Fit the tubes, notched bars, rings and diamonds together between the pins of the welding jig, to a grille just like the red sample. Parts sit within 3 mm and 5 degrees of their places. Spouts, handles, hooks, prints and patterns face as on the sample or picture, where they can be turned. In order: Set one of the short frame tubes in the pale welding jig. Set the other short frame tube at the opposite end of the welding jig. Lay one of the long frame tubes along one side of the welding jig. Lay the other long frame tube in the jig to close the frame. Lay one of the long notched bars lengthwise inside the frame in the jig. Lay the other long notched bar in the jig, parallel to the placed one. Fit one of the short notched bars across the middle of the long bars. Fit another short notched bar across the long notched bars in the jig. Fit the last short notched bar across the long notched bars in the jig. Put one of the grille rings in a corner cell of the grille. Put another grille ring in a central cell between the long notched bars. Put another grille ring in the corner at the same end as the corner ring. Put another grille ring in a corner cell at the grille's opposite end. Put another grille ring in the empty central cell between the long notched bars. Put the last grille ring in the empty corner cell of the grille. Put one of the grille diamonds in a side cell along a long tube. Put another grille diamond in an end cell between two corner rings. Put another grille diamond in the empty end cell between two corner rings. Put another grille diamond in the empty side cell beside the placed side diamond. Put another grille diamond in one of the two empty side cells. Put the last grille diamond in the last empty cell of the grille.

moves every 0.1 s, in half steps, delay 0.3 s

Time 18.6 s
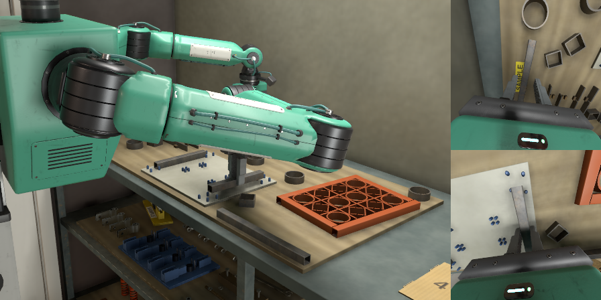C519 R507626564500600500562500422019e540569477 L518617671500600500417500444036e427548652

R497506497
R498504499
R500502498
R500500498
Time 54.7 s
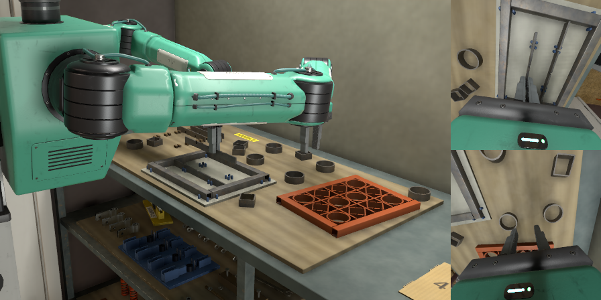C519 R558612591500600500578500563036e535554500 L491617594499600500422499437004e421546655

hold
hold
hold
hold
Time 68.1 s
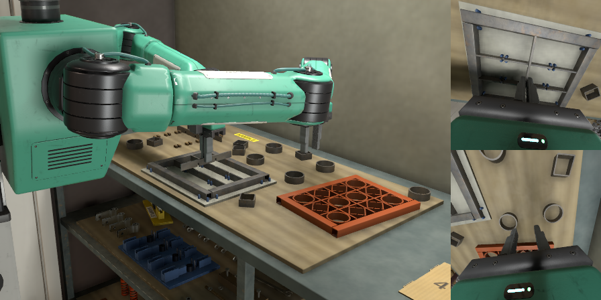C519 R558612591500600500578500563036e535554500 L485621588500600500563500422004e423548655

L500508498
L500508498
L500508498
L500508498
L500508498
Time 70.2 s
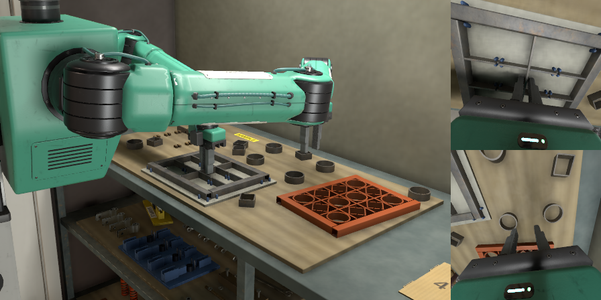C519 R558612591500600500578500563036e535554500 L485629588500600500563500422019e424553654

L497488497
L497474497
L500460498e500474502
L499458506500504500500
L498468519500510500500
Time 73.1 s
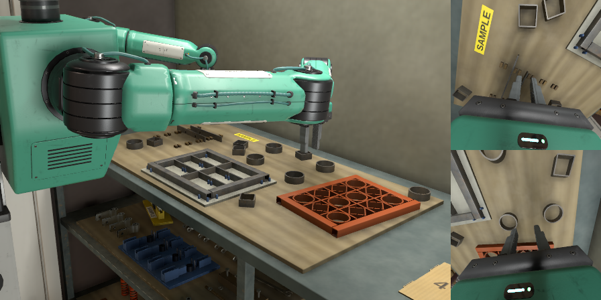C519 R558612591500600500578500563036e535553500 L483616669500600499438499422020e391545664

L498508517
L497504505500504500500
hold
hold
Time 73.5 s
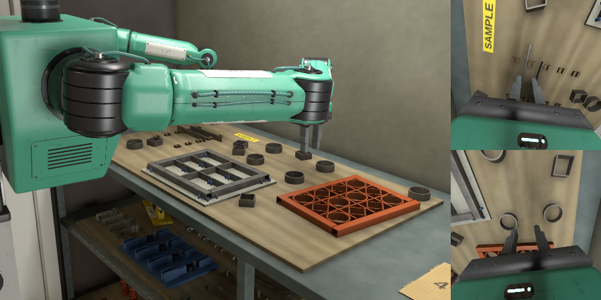C519 R558612591500600500578500563036e535553500 L483619680500600500424500434020e392546664

hold
hold
L501496498
L501496496
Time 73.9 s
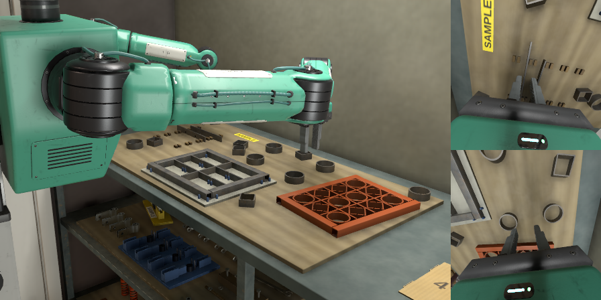C519 R557612591500600500578500563036e535553500 L483620681500600500423500436020e392546664

L501496496
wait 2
L493516506
L488532511
L488536509
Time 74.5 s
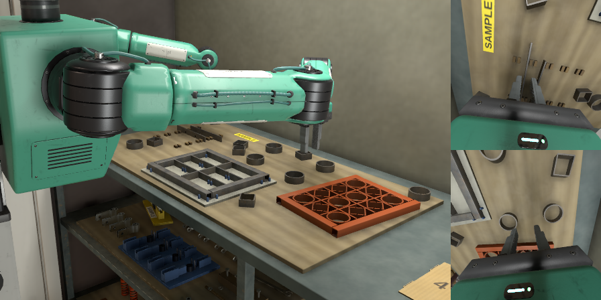C519 R558612591500600500578500563036e535553500 L483620680500600500423500436020e393546664

L495528503
L500522498
L501520496
L499514496
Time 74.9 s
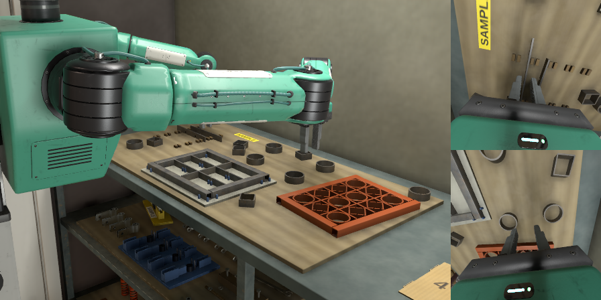C519 R558612591500600500578500563036e535553500 L482626682500600500423500436020e392548664

L500506498
hold
hold
L499496496500500500480
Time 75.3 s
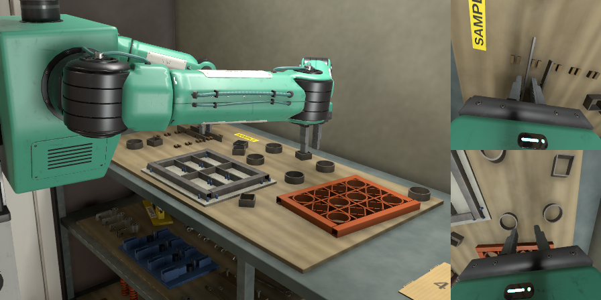C519 R558612591500600500578500563036e535553500 L482630682500600500423500436020e393550663

hold
hold
hold
hold
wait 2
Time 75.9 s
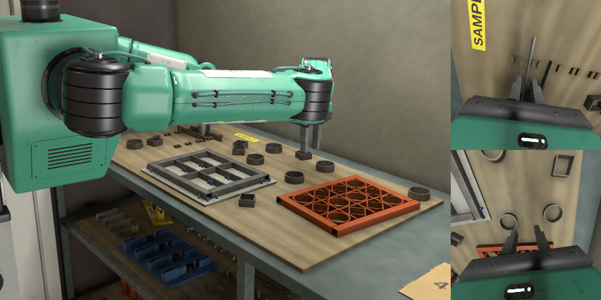C519 R558612591500600500578500563036e535553500 L482631682500600500423500436012e393550663

L500492498
L500484498
L500470498
L497460497
L497458497
L499462496
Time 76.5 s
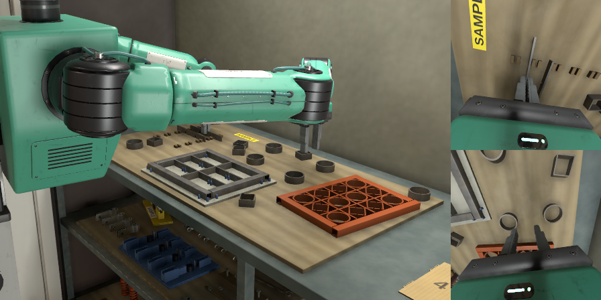C519 R558612591500600500578500563036e535553500 L482630683500600500423500436004e393550663

L500472498
L501480498
hold
L499494496
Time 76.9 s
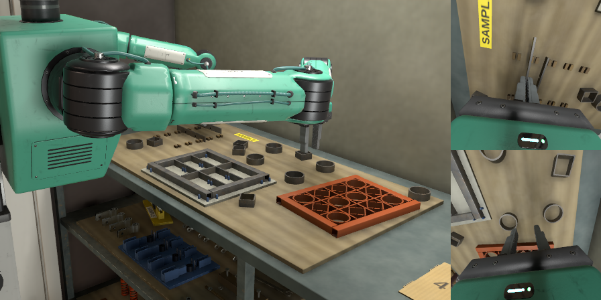C519 R557612591500600500578500563036e535553500 L481622682500600500423500436004e392547664

hold
hold
L498490484502494500500
L497484472502486500500
L495480456500478500500
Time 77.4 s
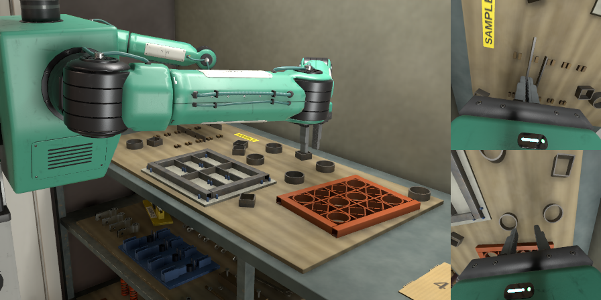C519 R558612591500600500578500563036e535553500 L482620683500600500423500436004e391547664

L495482444500472500500e496490501
L496484433500466500500e499490502
L495484429500464500500e500494500
L495486427498462500500e504496499
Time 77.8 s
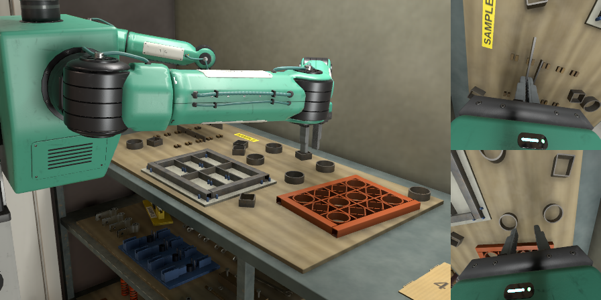C519 R558612591500600500578500563036e535553500 L481618678500600500430500429004e390546664

L495486427498462500500e502494500
L495488427500462500500
L495490427500462500500
L495492427500462500500
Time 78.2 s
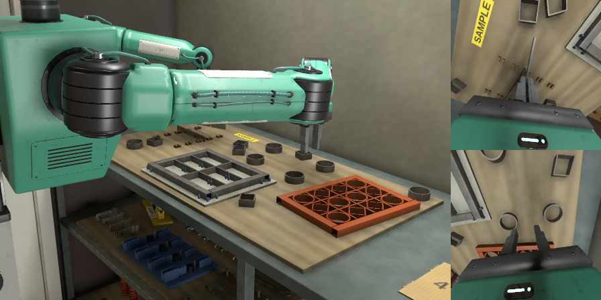C519 R558612591500600500578500563036e535553500 L480616664500600500450500413004e388544664

L495494427500462500500
L495496427500462500500
L495496427500462500500
L495498427500462500500
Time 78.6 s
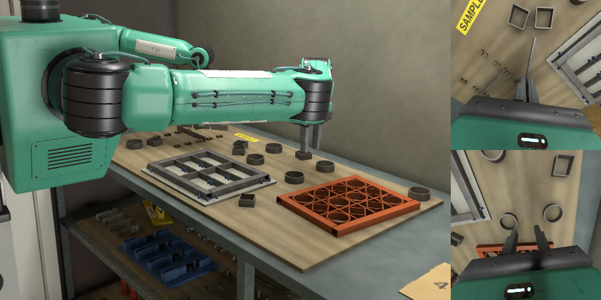C519 R558612591500600500578500563036e535553500 L479614649500600500476500403004e389543664

L495500427500462498500e524498496
L495504427500462498500e528498495
L495504427500462500500
L495504427498462500500
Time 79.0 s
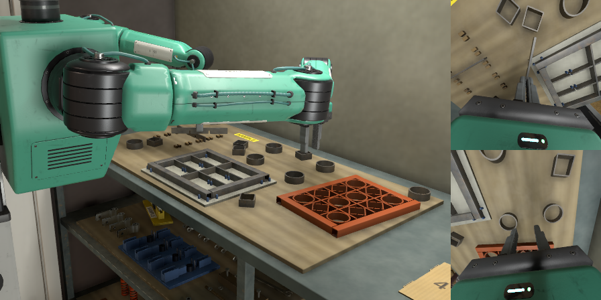C519 R558612591500600500578500563036e535553500 L478614634500600500503500400004e391543664

L495506427498462500500
L495508427500462500500
L495510429500464500500
L495512437500468500500
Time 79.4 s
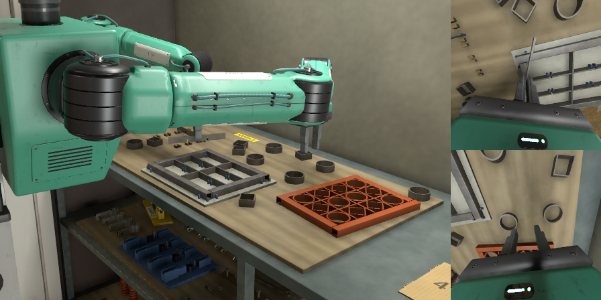C519 R558612591500600500578500563036e535554500 L477615621500600500527500404004e397543663

L495512448500472500500
L496512460500480500500
L497510472500486500500
L498506484
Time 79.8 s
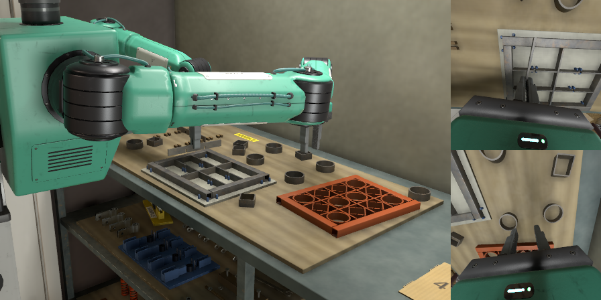C519 R558612591500600500578500563036e535554500 L476618606500600500554500416004e404546661

hold
hold
hold
hold
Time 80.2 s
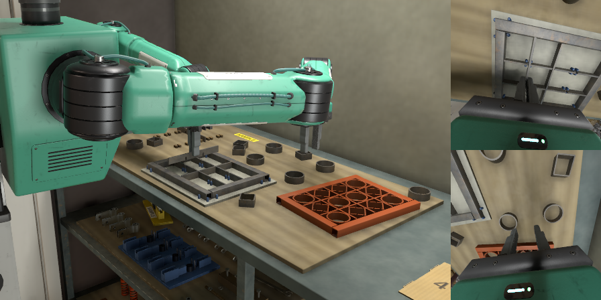C519 R558612591500600500578500563036e535554500 L476620600500600500563500422004e408547660

hold
hold
L498498499
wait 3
L500498498
L501500496
L501504496
L499506496
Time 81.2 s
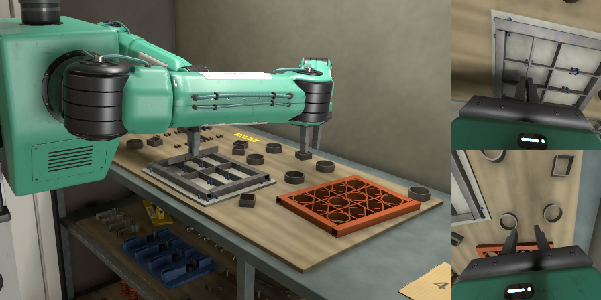C519 R558612591500600500578500563036e535554500 L476621600500600500563500422004e408547660

L500508498
L500510498
L500510498
L498508499
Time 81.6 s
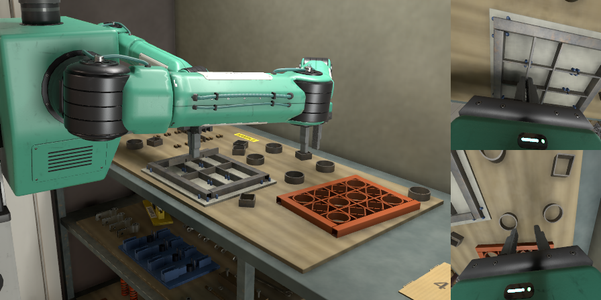C519 R558612591500600500578500563036e535554500 L476622600500600500563500422004e408548660

L498508499
L498508499
L500510498
L501510498
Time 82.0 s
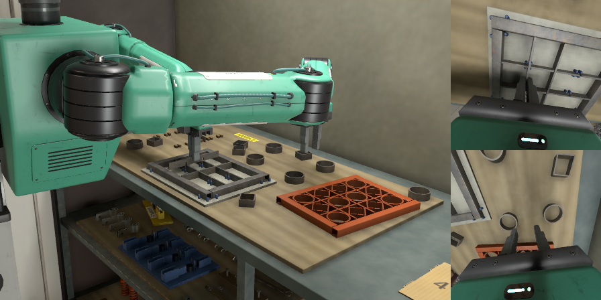C519 R558612591500600500578500563036e535554500 L476624600500600500563500422004e409549660

L499508496
L500508498
L500508498
L500506498
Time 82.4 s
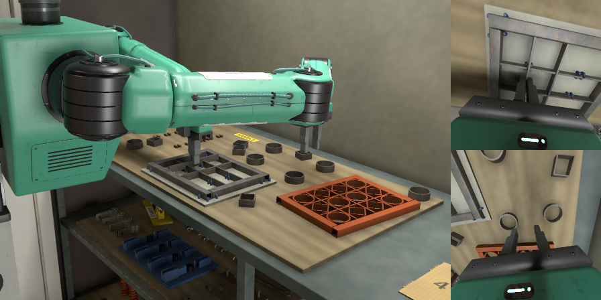C519 R558612591500600500578500563036e535554500 L476627600499600500563500422004e409551660

L500502498
hold
hold
L500498498
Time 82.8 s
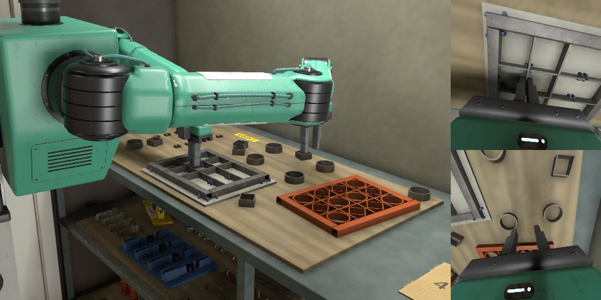C519 R557612591500600500578500563036e535554500 L476629600500600500563500422004e409552660

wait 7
L500498498500500500516
hold
hold
hold
hold
L497492497
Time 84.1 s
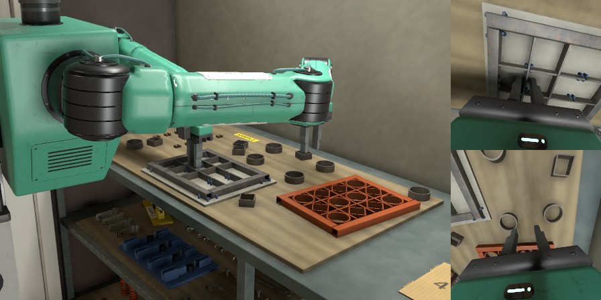C519 R558612591500600500578500563036e535554500 L476628600499600500563500422020e409552660

L497482497
L500466498
L500458500501498498500
L498464511501492498500
L496474526500486500500
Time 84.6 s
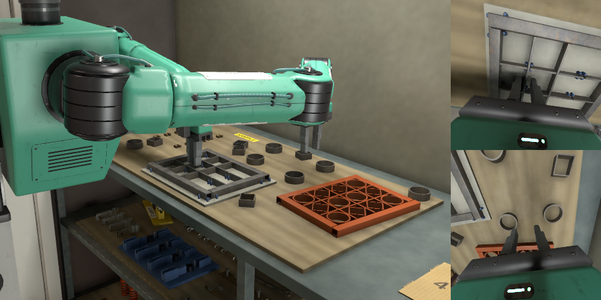C519 R558612591500600500578500563036e535554500 L476626600499600500563500422020e409551660

L494482543498478500500
L493482555500470500500
L491482564500466500500
L492482568500464500500
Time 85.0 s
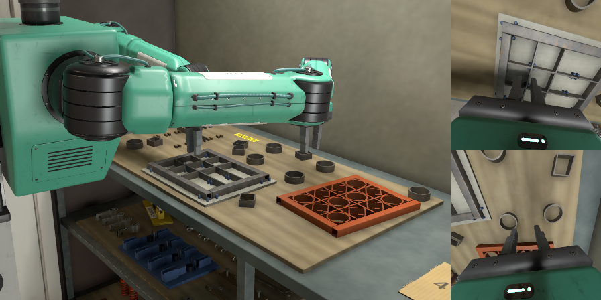C519 R558612591500600500578500563036e535554500 L476620603500600500568500427020e406548661

L490484570500462500500e459488508
L490486570500462500500
L492488570502462500500
L492490570502462501500
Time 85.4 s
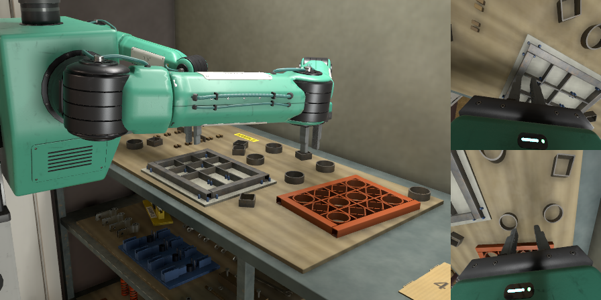C519 R558612591500600500578500563036e535554500 L474616617500600499584499446020e396547663

L492490570500464502500
L492492568500464500500
L492494568502462500500
L490496570502462500500
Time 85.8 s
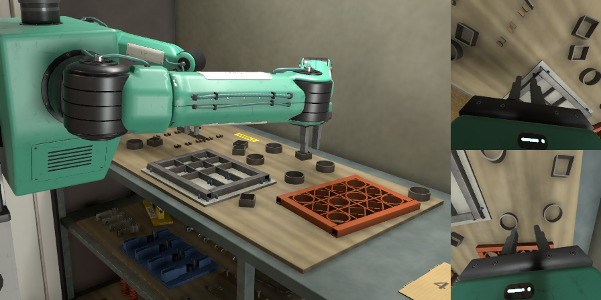C519 R557612591500600500578500563036e535554500 L473615633500600500596500471020e387545664

L490498570500462500500
L490500570500462500500
L492502570500464500500e490498500
L492504568502464500500e494498501
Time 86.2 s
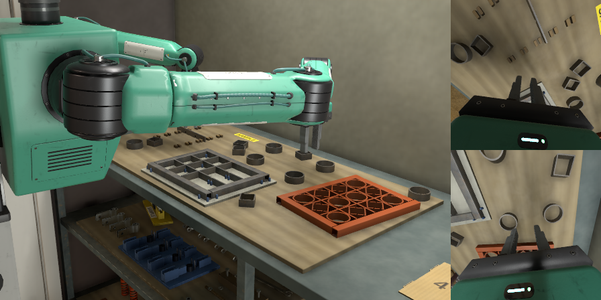C519 R557612591500600500578500563036e535554500 L471614648500600500600500498020e381546664

L492504568502462500500e496500501
L492506568502462500500e500504500
L492506570500464500500
L492510568500464500500
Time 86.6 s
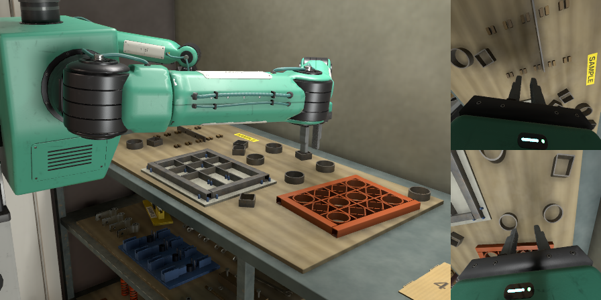C519 R558613591500600500578500563036e535553500 L469615663500600500597500525020e377545664

L492512560502468500500
L493512547502474500500
L496510534502482500500
L497510521500486500500
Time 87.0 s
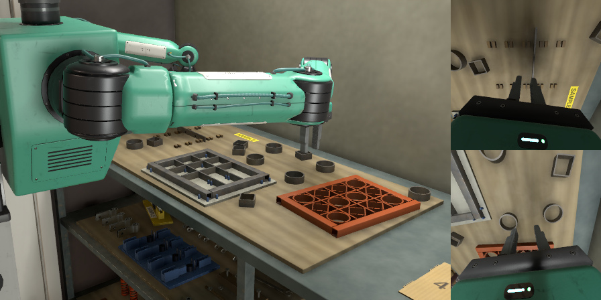C519 R558612591500600500578500563036e535554500 L468617678500600499587500550020e376546664

L498506509
hold
hold
hold
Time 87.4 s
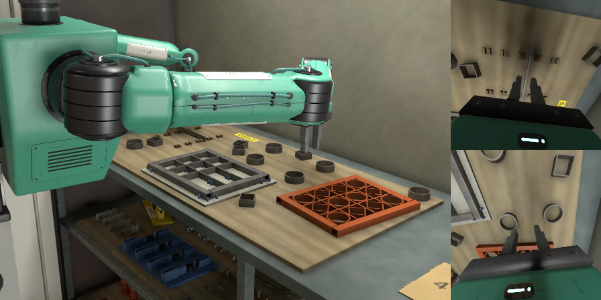C519 R558612591500600500578500563036e535554500 L467620685500600500580500560020e377548664

hold
L506516490
L512532483
L511536485
L504526493
L499522496
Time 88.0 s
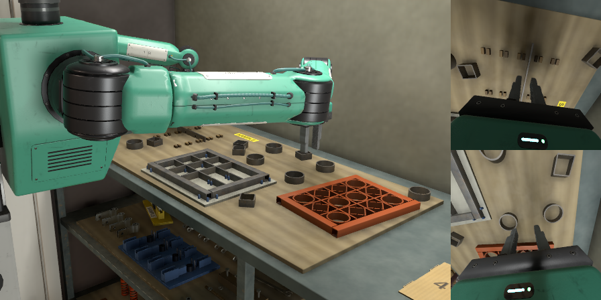C519 R557612591500600500578500563036e535554500 L467621684500600500580500560020e378548664

L500518498
L500512498
L500506498
hold
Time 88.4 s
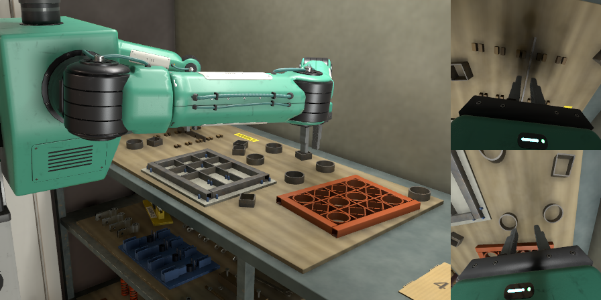C519 R558612591500600500578500563036e535554500 L469628683500600500580500560020e380551664

L499498496
L499498496502500500480
hold
hold
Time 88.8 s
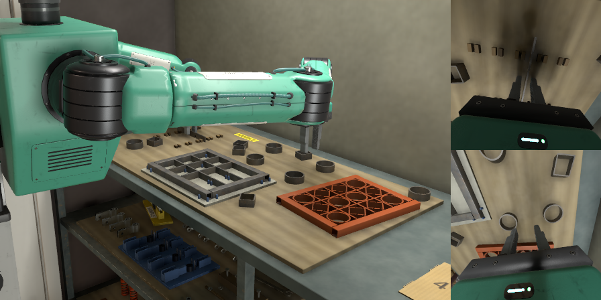C519 R558612591500600500578500563036e535554500 L469630683500600500580500560020e380551664

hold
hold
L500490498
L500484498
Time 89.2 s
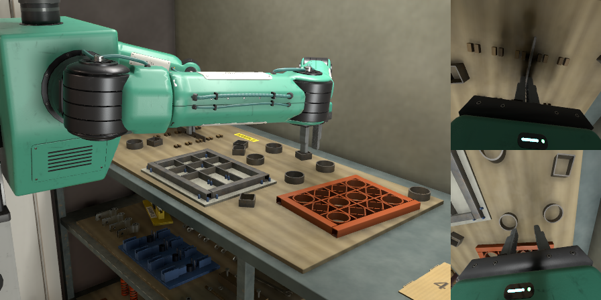C519 R558612591500600500578500563036e535554500 L469631683500600500580500560003e380551664

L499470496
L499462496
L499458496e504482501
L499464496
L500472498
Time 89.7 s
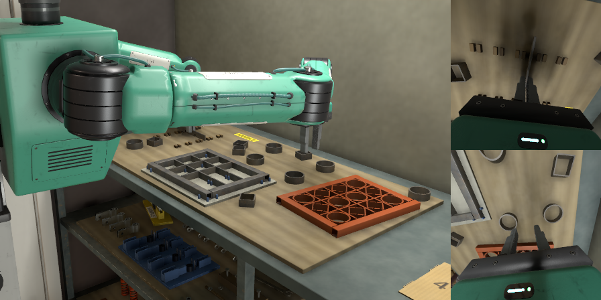C519 R558612591500600500578500563036e535554500 L469628683500600500580500560004e379551664

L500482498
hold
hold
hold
